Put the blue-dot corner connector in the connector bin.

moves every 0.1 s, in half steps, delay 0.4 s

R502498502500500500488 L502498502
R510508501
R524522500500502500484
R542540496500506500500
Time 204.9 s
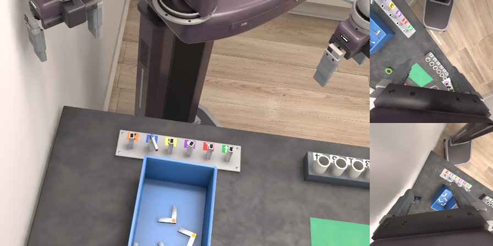C557 R469675399500600500580500559094e513576432 L596685404500600500581500559094e597584458

R556554494500508500489 L502500502
R566564493498510500500
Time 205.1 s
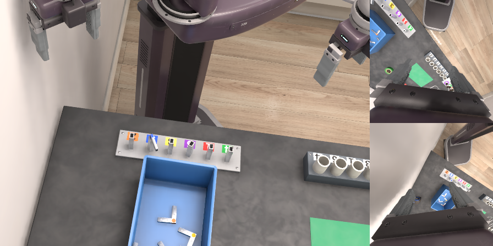C557 R470677399500600501581500559071e513576431 L596685404500600500581500559094e597584458

R568572493498512500488e491518471 Le500498500
R568576493498512500500e488524459
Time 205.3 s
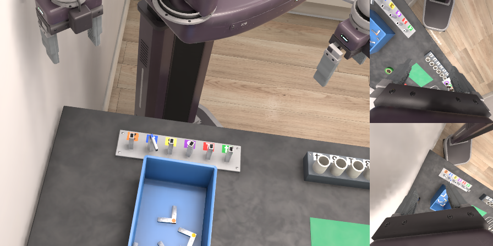C557 R474681398500600501582500558070e512576430 L596685404500600500581500559094e597584458

R566576493498514500488e487532451 Le500500500
R562580494498516498500e486540439 Le500498500
